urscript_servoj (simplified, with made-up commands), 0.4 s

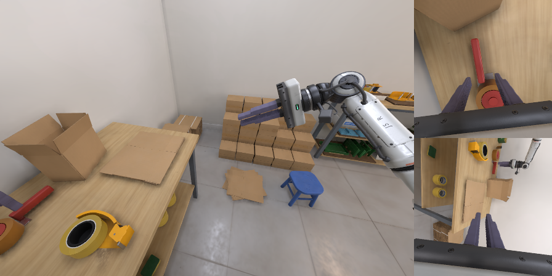R joints 64 38 -39 82 -71 76 -137, 564 -87 343, 14 87 -47, 7 46 88, 14. L joints 73 80 -88 46 98 -77 -45, 349 728 91, 0 0 -100, -18 -98 0, 60. Torso joints 368. Base. Camera 155 6 588, 78 5 -63, 7 -100 0
right: servoj([1.1091, 0.6637, -0.6882, 1.4363, -1.2428, 1.3209, -2.3921])
right: rq_move(228)
left: servoj([1.2785, 1.3962, -1.5410, 0.7990, 1.7167, -1.3526, -0.7936])
left: rq_move(135)
set_torso([0.368])
set_base([0.000, 0.000, 0.0000])

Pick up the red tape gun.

left: servoj([1.1067, 1.2351, -1.5309, 0.5361, 1.8441, -1.2427, -0.9123])
set_base([0.000, 0.000, -0.0001])
